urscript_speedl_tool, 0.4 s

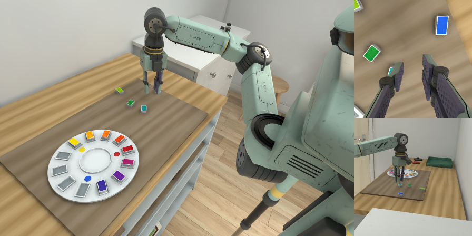R -43 462 663, 0 100 -1, 90 1 43, 29. Base. Camera 543, 8 67 74, 99 -12 0

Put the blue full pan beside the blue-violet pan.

speedl(in_tool([0.131, 0.109, 0.048, 0.00, 0.00, 0.00]), a=5)
rq_move(192)
set_base([0.000, 0.000, 0.000])
